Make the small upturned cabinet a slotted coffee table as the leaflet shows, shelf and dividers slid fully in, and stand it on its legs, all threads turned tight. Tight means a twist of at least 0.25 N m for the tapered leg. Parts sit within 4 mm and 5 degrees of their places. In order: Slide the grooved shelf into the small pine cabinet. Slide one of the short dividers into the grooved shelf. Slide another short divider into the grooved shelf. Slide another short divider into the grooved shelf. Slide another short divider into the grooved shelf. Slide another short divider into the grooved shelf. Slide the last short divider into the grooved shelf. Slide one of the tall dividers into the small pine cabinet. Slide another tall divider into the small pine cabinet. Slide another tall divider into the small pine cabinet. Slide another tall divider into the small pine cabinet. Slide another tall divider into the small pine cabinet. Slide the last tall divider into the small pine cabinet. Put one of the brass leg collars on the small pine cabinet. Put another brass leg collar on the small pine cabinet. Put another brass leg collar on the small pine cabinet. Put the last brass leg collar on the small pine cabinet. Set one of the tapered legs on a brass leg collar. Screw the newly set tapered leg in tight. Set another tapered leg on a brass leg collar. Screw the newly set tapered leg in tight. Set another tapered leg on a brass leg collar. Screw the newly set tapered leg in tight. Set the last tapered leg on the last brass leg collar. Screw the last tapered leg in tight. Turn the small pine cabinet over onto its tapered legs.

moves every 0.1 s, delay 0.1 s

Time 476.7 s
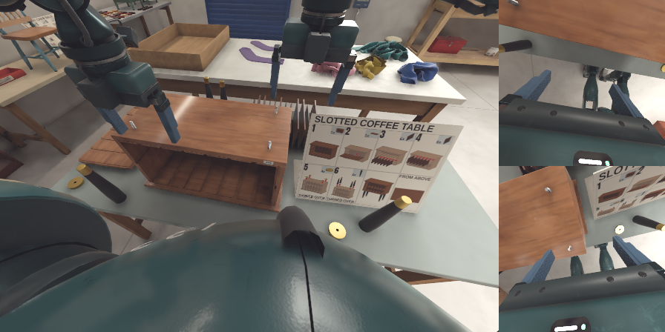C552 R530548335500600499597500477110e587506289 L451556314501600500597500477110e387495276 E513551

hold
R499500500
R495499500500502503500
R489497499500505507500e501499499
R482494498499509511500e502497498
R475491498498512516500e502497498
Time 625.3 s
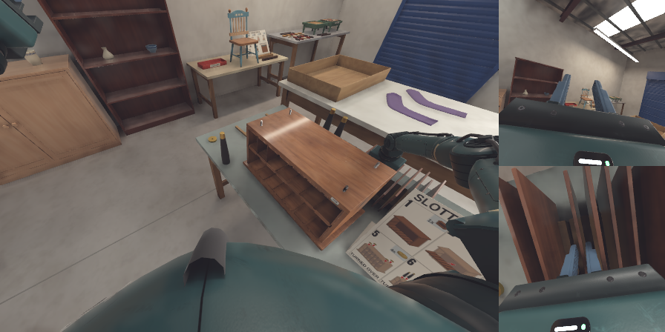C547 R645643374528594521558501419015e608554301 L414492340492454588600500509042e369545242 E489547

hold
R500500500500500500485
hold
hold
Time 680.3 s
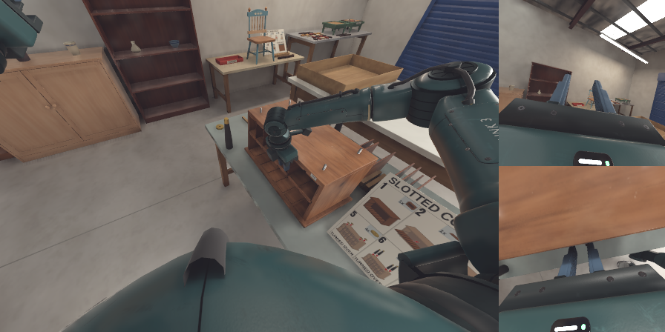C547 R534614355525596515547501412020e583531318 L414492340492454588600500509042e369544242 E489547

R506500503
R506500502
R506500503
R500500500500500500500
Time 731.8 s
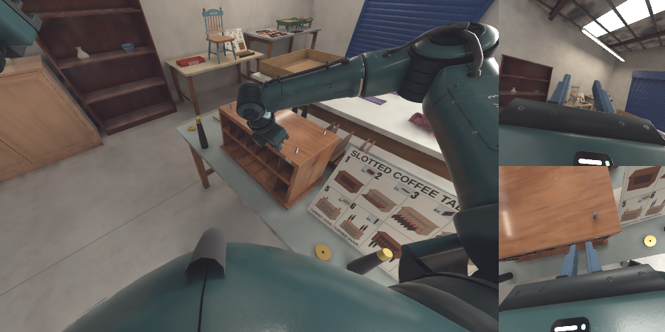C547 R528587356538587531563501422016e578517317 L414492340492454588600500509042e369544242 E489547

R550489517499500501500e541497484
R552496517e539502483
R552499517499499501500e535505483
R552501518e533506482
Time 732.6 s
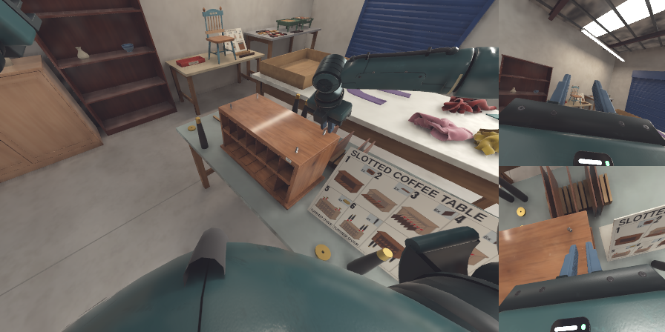C547 R573583371535589530563501423016e607520302 L414492340492454588600500509042e369544242 E489547

R552502517500499501500
R551505518499499501500
R550509517499499501500e508505493
R548517517
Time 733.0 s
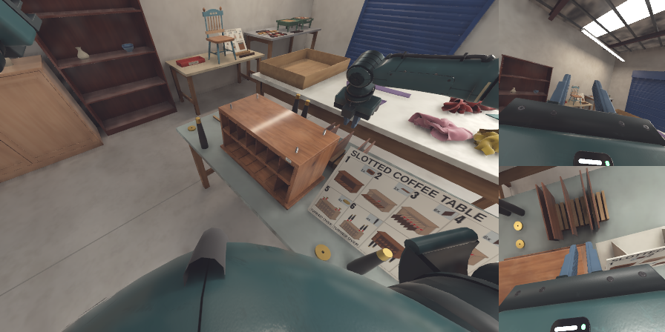C547 R595584379534590529564501423016e613524297 L414492340492454588600500509042e369544242 E489547

R545524516500500501500
R541532514
R536538513
R531543511500499501500
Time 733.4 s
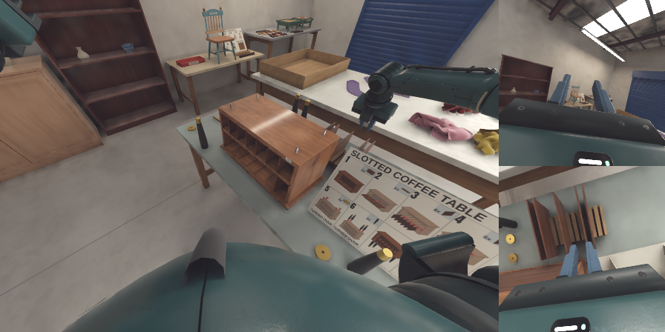C547 R615596385533590528564501424016e612530299 L414492340492454588600500509042e369544242 E489547

R527546510
R524547509e486521514
R521544508
R516533507
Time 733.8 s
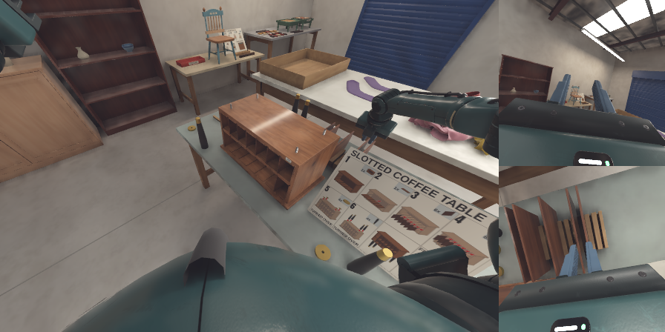C547 R627615389532590528565501424016e607540304 L414492340492454588600500509042e369544242 E489547

R510523504500500501500
R504512502
R500505501
hold
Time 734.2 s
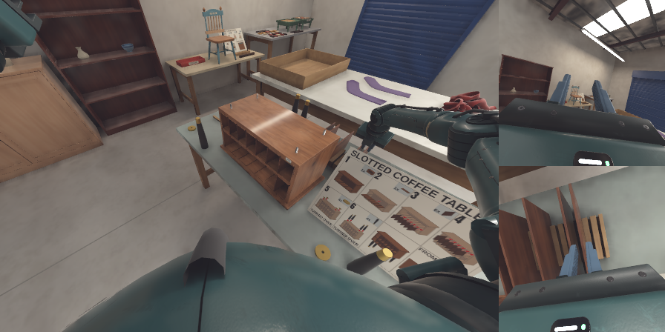C547 R632624391531591528565501424016e603546306 L414492340492454588600500509042e369544242 E489547

hold
hold
hold
R500507500
R500513499
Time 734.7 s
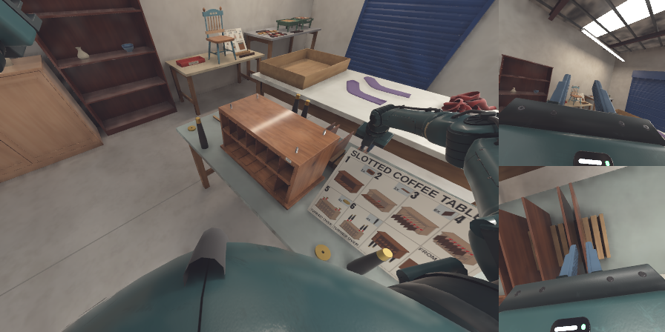C547 R632624391531591529565501424016e603546307 L414492340492454588600500509042e369544242 E489547

R500516500499499500500
R500515500
R500515500
R499514500
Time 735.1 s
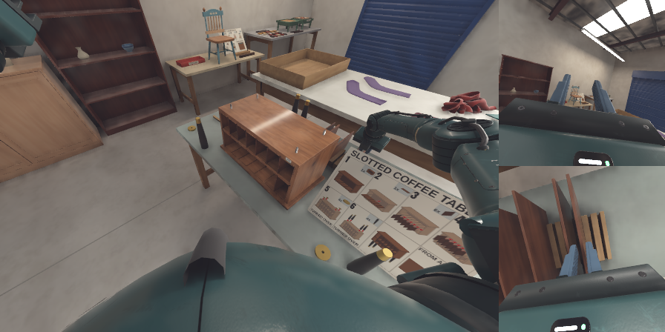C547 R632631391531591528566501425016e600552308 L414492340492454588600500509042e369544242 E489547

R499513500
R500511500
R501507500
hold
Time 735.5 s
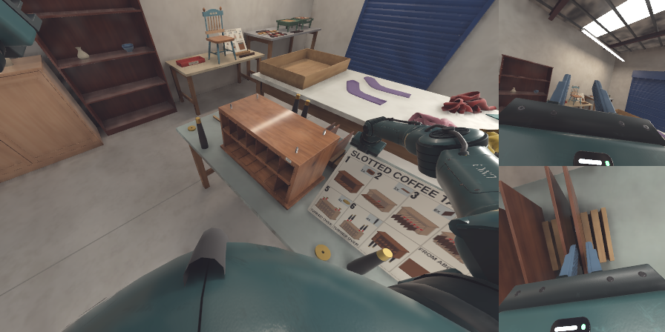C547 R632636390531591528566501424016e597556309 L414492340492454588600500509042e369544242 E489547

R499500500
R500499500500500500484
hold
hold
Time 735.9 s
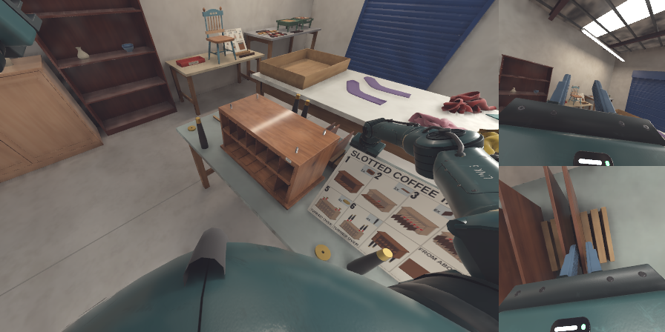C547 R632636391531591528566501425008e597556309 L414492340492454588600500509042e369544242 E489547

hold
hold
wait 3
R499501501
hold
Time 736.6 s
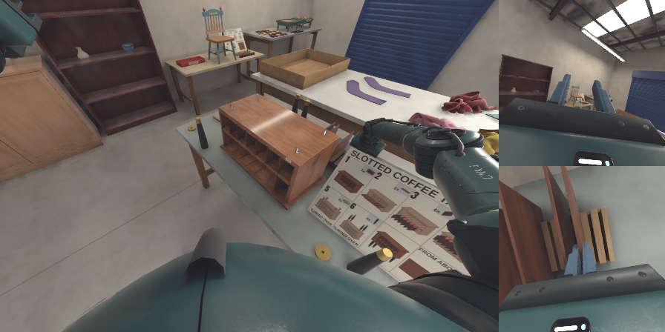C547 R632636391531591528566500425005e596556309 L414492340492454588600500509042e369544242 E489547

hold
R499501500501500500500
hold
R500499501
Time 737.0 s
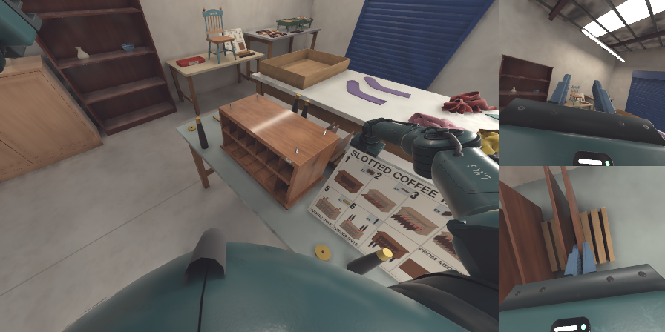C547 R632636391532591528565500424005e597555309 L414492340492454588600500509042e369544242 E489547

R500491501
R500480500
R500471500
R500466500
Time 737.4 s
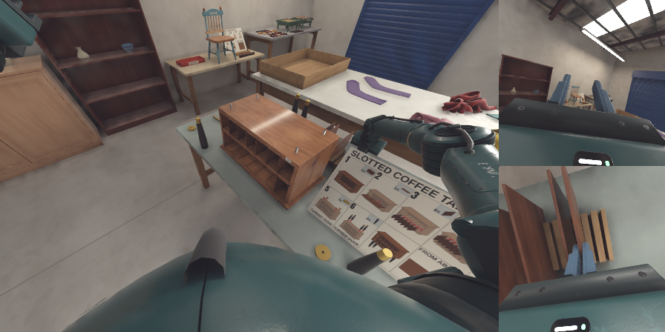C547 R631630391532591528565500424005e601549307 L414492340492454588600500509042e369544242 E489547

R501459500e515471493
R501452499
R501450499
R501453499
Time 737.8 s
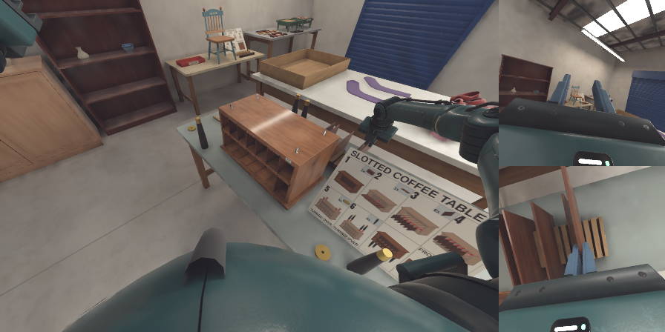C547 R631612391531591529566501425005e608538303 L414492340492454588600500509042e369544242 E489547

R500464500
R500476500
R501488500
R500495500
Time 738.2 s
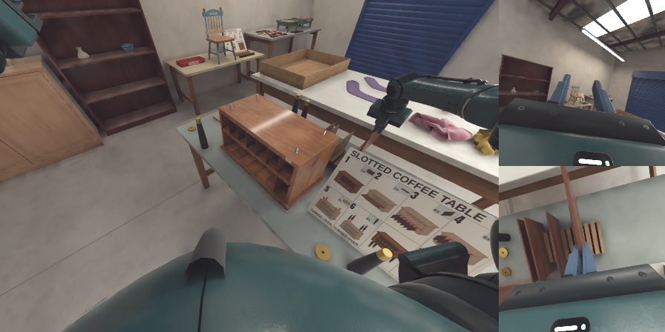C547 R632598390531591528566501425005e610533301 L414492340492454588600500509042e369544242 E489547

hold
hold
hold
R493491498
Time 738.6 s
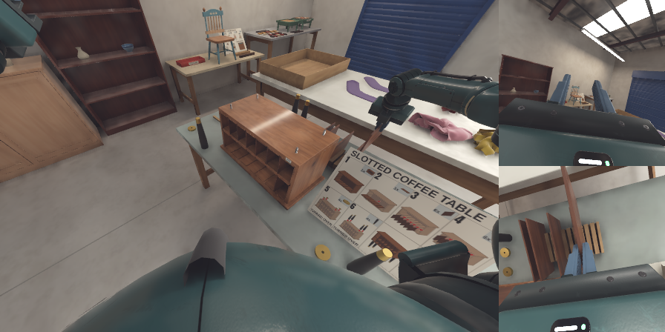C547 R631598390531591528566501425005e610533301 L414492340492454588600500509042e369544242 E489547

R484480495
R475469492e506482493
R470463490500501500500
R468459489
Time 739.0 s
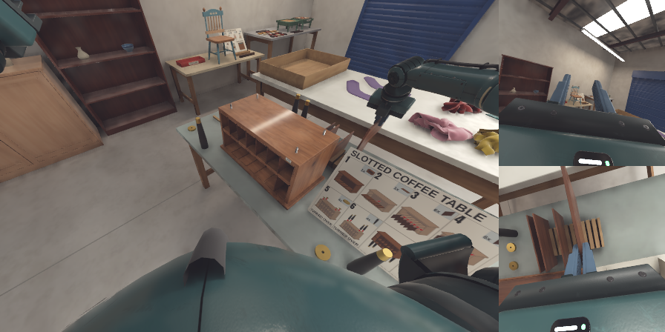C547 R621585387531591529565501424005e613526298 L414492340492454588600500509042e369544242 E489547

R467458489
R464460489
R462463488499501499500
R457471486e493483502
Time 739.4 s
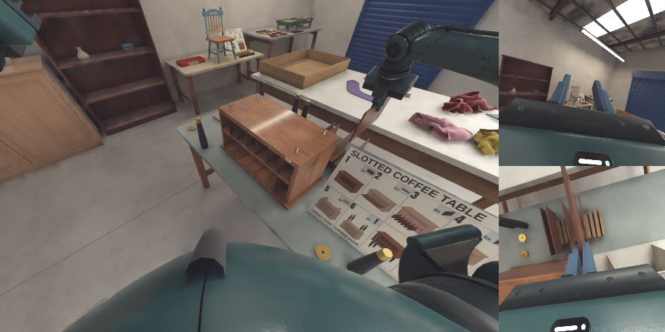C547 R606568382532590528565501424005e613520296 L414492340492454588600500509042e369544242 E489547

R452479485e491484504
R449488485e490489506
R448496484e488491508
R448500484500501500500
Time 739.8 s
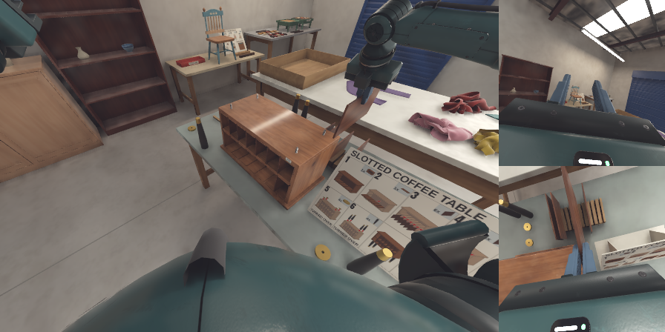C547 R584562376532591528564500424005e608515298 L414492340492454588600500509042e369544242 E489547

R448500483
R447500484
R447500484e477490514
R448500483e473488514
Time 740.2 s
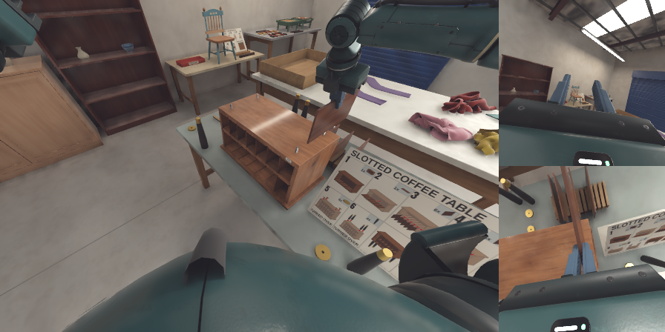C547 R561562369533591527564500423005e600511304 L414492340492454588600500509042e369544242 E489547

R448500483500501500500
R447500484
R448500484
R448500484e463492512
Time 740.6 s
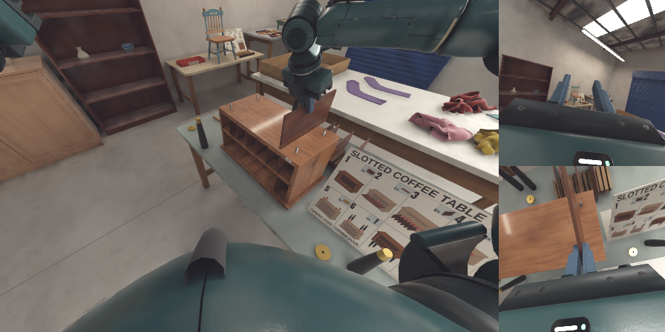C547 R538562361533591527563500422005e586508311 L414492340492454588600500509042e369544242 E489547

R448500484e460492511
R448500484500501500500e458494510
R448500484e457497508
R448500484e456498505
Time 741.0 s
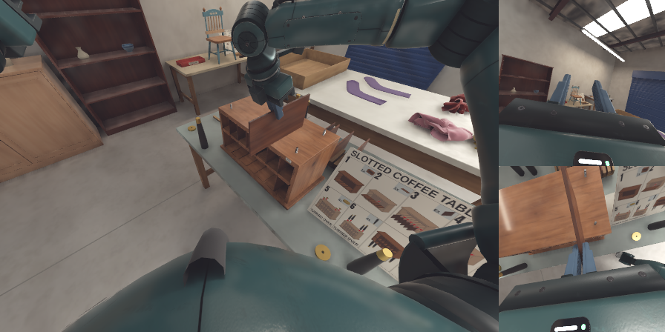C547 R515562354533591526562500422005e567505315 L414492340492454588600500509042e369544242 E489547

R448501484e455500503
R449507484e454504502
R453516485501500500500e457509501
R467531489e469516503
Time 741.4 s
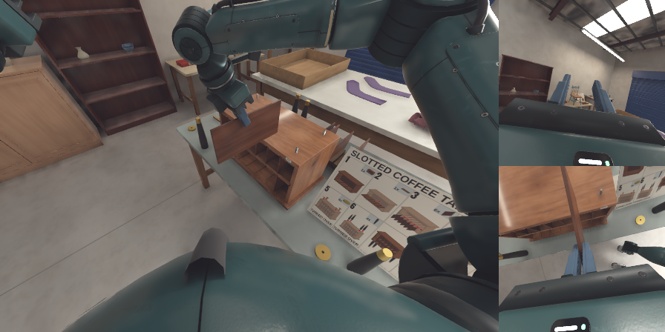C547 R494566347534591526562500421005e548507316 L414492340492454588600500509042e369544242 E489547

R481545494e480522505
R493553499e489524506
R498555500
R500553500
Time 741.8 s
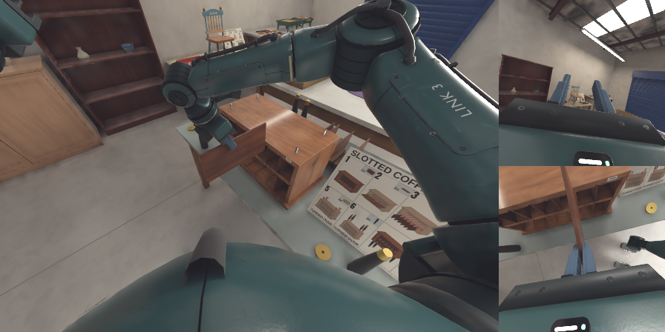C547 R489587346534590526562500421005e541517318 L414492340492454588600500509042e369544242 E489547

R500555499
R500554500
R500554501e492528501
R500552500
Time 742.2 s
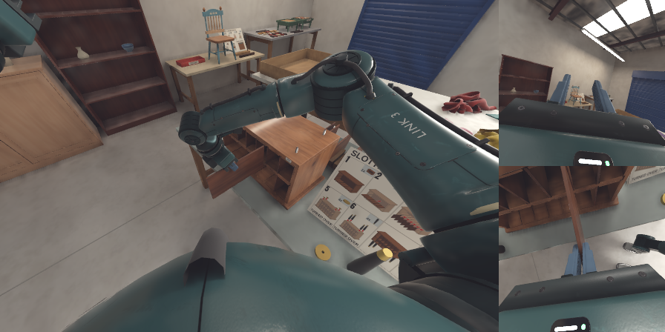C547 R489612346534591526562500421005e537531320 L414492340492454588600500509042e369544242 E489547

R500547500
R500536500500500501500
R500524500
R500513500
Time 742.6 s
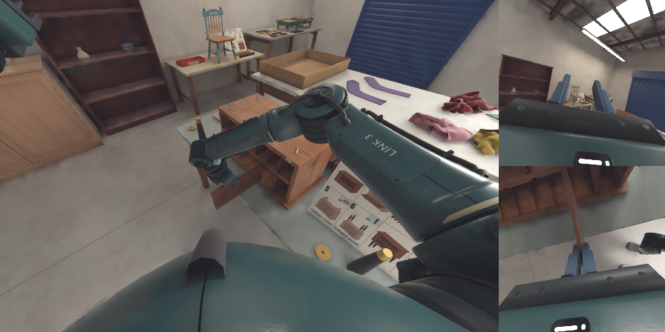C547 R489628346533591526562500421005e535542319 L414492340492454588600500509042e369544242 E489547

hold
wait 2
R500500500
hold
R503502500500499500500
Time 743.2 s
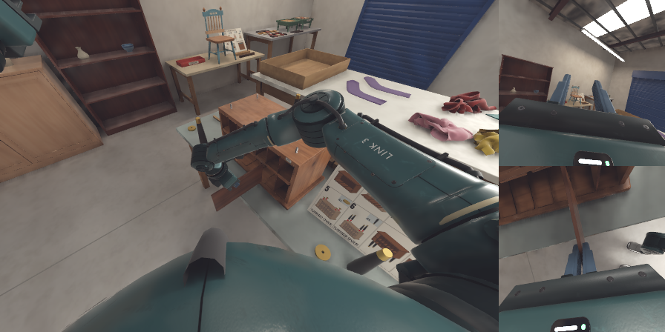C547 R489629346533591526562500421005e535543319 L414492340492454588600500509042e369544242 E489547

R506504500500499501500
R505503500500499501500
hold
hold
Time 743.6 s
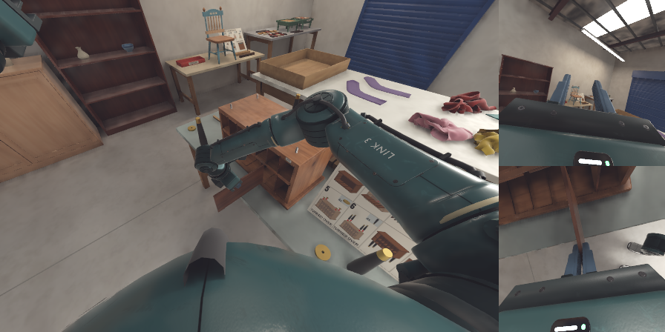C547 R490631346532591527563501422005e537543320 L414492340492454588600500509042e369544242 E489547

R500500500
R501502500
R502504501
R502505502
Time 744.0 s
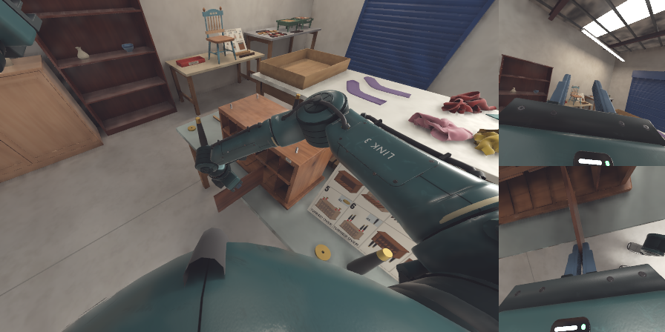C547 R491631346532591527563501422005e537543320 L414492340492454588600500509042e369544242 E489547

R502505502499500501500
R501505502e500500500
R501504501
R501504501
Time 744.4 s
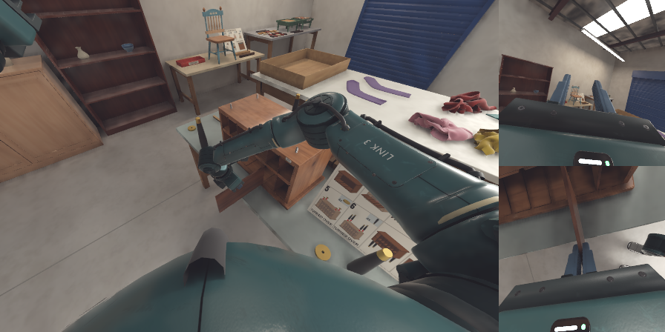C547 R491633347531592526563501422005e537544320 L414492340492454588600500509042e369544242 E489547

R502505501
R503504502
R504502502
R505502503
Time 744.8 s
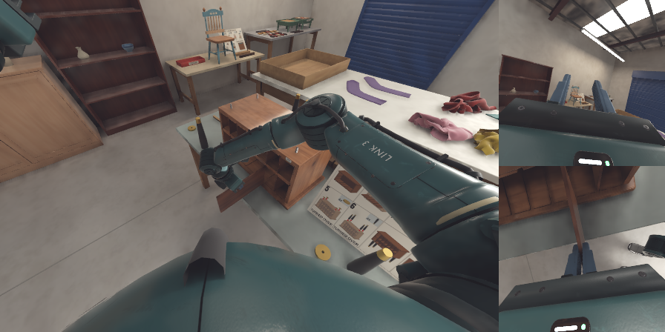C547 R493634348532591526563501422005e537545320 L414492340492454588600500509042e369544242 E489547

R505501504
R504501504
R504501504
R504501503
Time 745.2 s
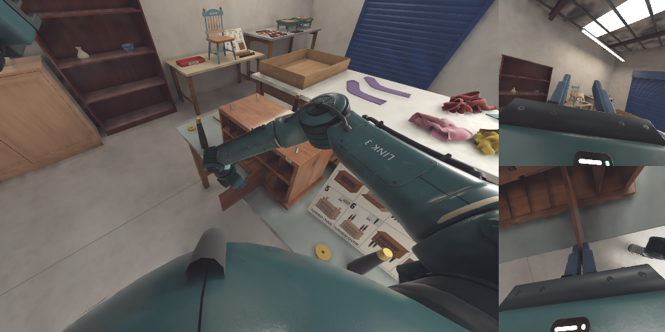C547 R494634349532591526563501422005e539544320 L414492340492454588600500509042e369544242 E489547

R505501503
R505501503
R504501504500500500500
R503501502
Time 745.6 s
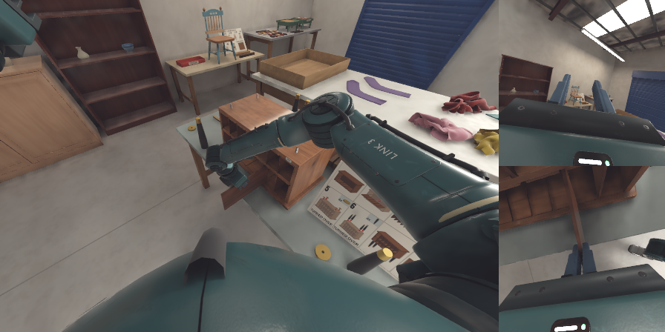C547 R496634351532591526563501422005e540544321 L414492340492454588600500509042e369544242 E489547

hold
hold
hold
R506500505
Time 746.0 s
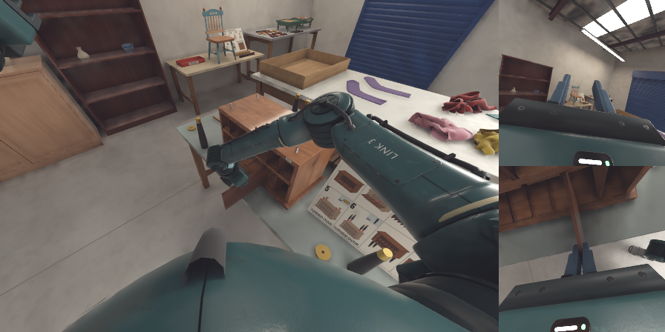C547 R496634351532591527563501422005e540544321 L414492340492454588600500509042e369544242 E489547

R511500509
R514500511
R514500512499500500500
R517501514e510498502
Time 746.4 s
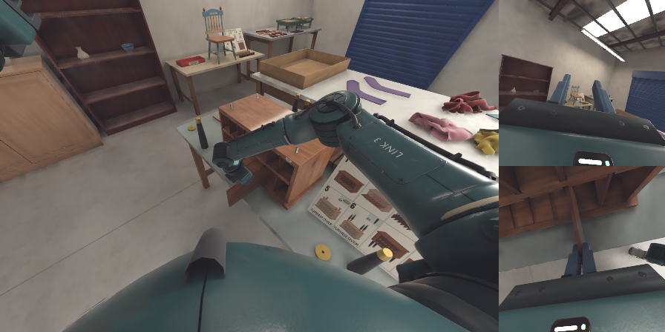C547 R502634355531591526563500423005e545544321 L414492340492454588600500509042e369544242 E489547

R521501517e513498502
R525501519e516498502
R527501521e516500502
R523502518e513501501
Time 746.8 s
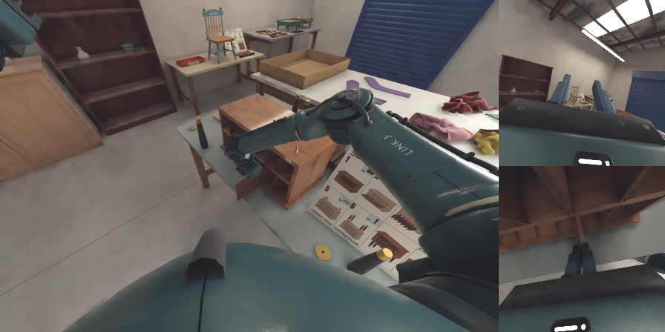C547 R511634363531591526563501423005e551543322 L414492340492454588600500509042e369544242 E489547

R517502513e509500500
R510502507
R504502502500500500515
hold
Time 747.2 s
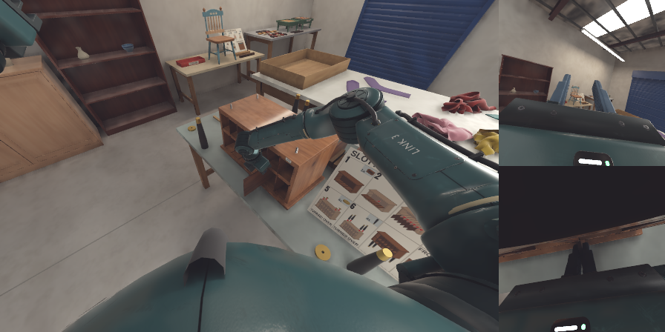C547 R516634367531591526563501423005e554543323 L414492340492454588600500509042e369544242 E489547

R501502500
hold
R497499499
R490500492500500499500
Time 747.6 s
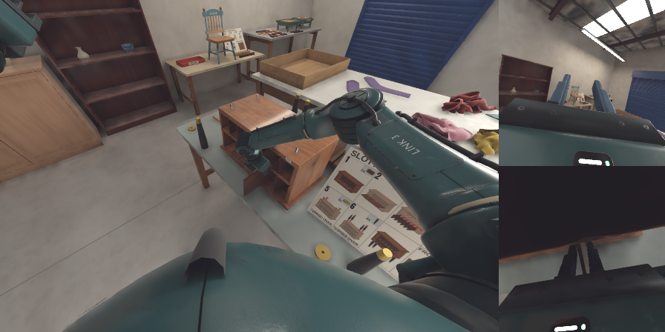C547 R516635367531591526563501422020e554543322 L414492340492454588600500509042e369544242 E489547

R481501485501500498500
R471502476502500498500
R463503470502500498500
R461503469503500497500e463505494
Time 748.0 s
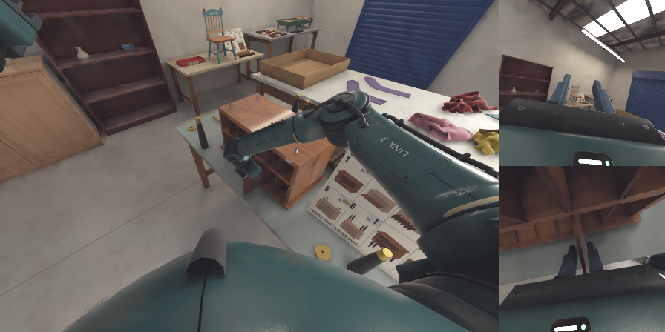C547 R504636357533590528563501422020e545545321 L414492340492454588600500509042e369544242 E489547

R463503472503500497500e463505492
R469503483502500497500e469506490
R479504495501500498500
R496503508
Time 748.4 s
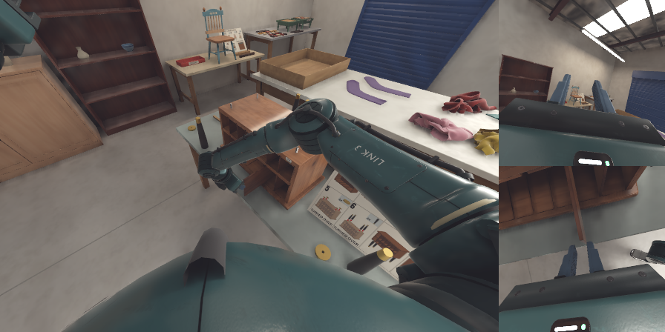C547 R491637349537587531563500422020e531548318 L414492340492454588600500509042e369544242 E489547

R510503516
R520501520
R523501520
R524500520e523503505
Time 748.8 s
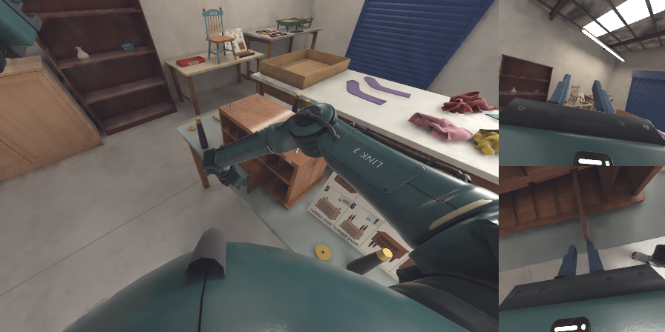C547 R498638357537587531563500422020e536548319 L414492340492454588600500509042e369544242 E489547

R524500520e523504504
R525500520
R524500520
R521500517
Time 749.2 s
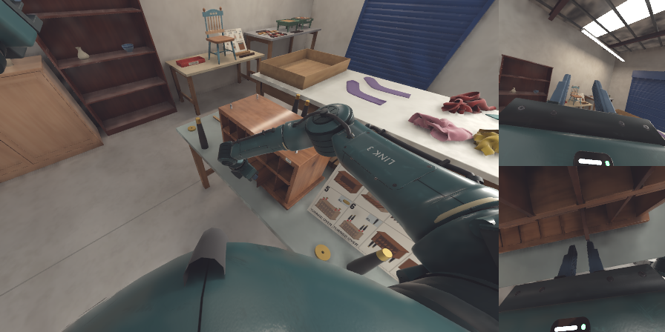C547 R509638366537587531563501422020e545550321 L414492340492454588600500509042e369545242 E489547

R517501513
R509500507
R503500502
hold
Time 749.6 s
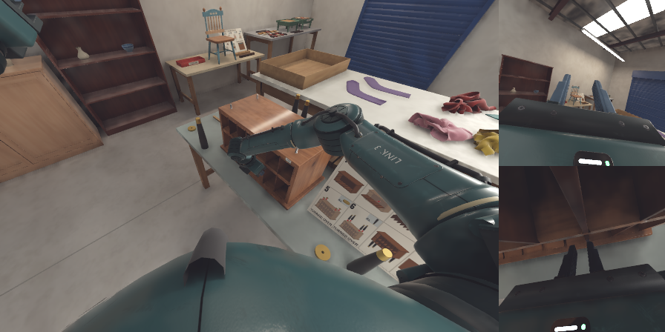C547 R513638369537587531563501423020e548550321 L414492340492454588600500509042e369545242 E489547

R500500500
hold
R502500502
R504500503
R505500504
R504500503
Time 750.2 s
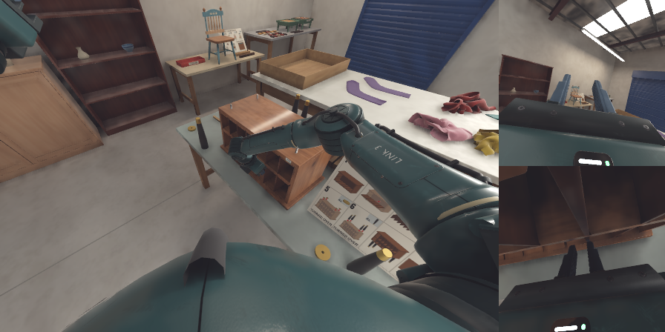C547 R514638370537587531563501423020e548550321 L414492340492454588600500509042e369545242 E489547

R504500503
R506500505
R508500506
R500500500
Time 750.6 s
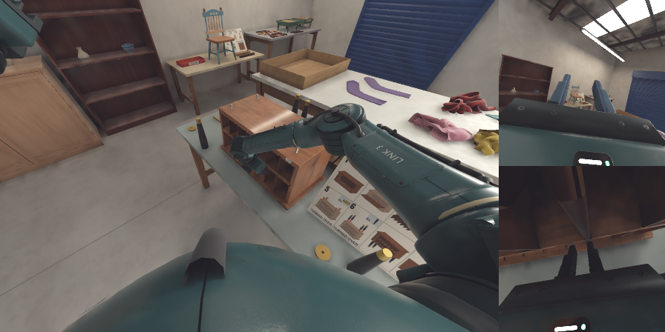C547 R515638371536588531563501423020e549550321 L414492340492454588600500509042e369545242 E489547

hold
hold
hold
hold
hold
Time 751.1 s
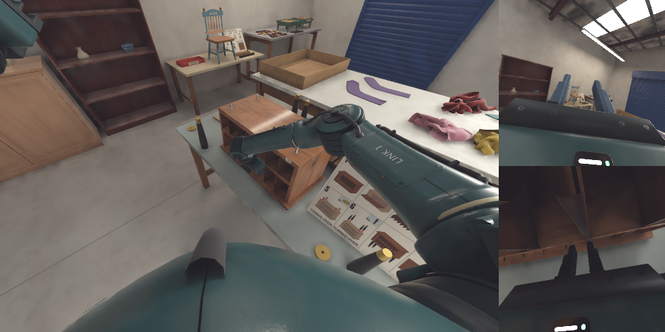C547 R515638370537587531563501422020e549550321 L414492340492454588600500509042e369545242 E489547

R493498494
R485493487500500500496
R483479486
R487465490
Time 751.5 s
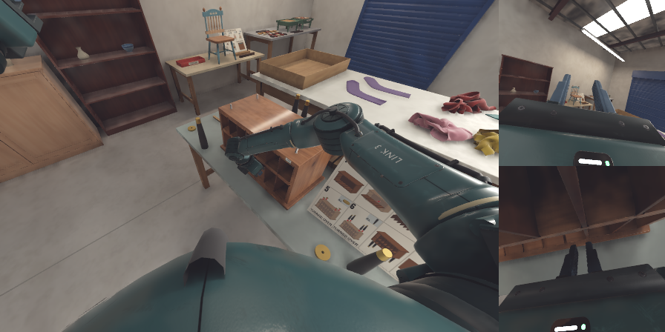C547 R510634366537587531563501423016e547548321 L414492340492454588600500509042e369545242 E489547

R493455494e506468503
R498451497500500499500
R500450500500500499500
R500450500
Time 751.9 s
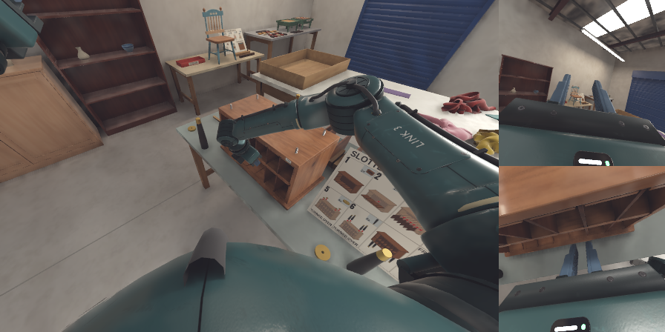C547 R508614365538587532563501423016e551535322 L414492340492454588600500509042e369545242 E489547

R500449500e508470498
R501450500e506471497
R506451501e511473496
R514454503e517475495
